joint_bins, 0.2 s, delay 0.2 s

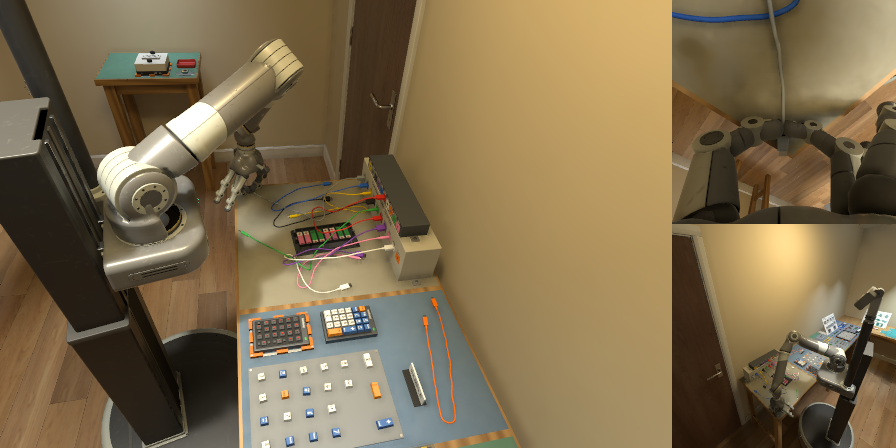R joints -19 64 45 105 -79 51 -118, 354 418 803, -3 -2 -100, -90 -44 3, 0, tips 0 -13 157, 30 120 161, 0 8 159, -30 119 162. Torso joints 825. Base. Camera 150 -727 1716, 33 66 -68, 92 -39 7

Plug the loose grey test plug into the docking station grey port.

131 121 133 131 134 133 123 0 128 126 129 128 128 128 128 132 131 128 130 127 128 128 128 128
